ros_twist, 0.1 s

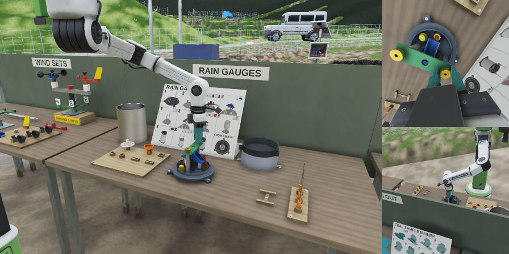R 703 -242 130, 0 0 -100, 85 53 0, 29. Base. Camera -285 -599 548, 88 35 -33, 37 -93 0

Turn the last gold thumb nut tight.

twist: {linear: {x: 0.000, y: 0.000, z: 0.000}, angular: {x: 0.00, y: 0.00, z: 0.00}}
gripper: {position: 0.040}
cmd_vel: {linear: {x: 0.000, y: 0.000}, angular: {z: 0.00}}
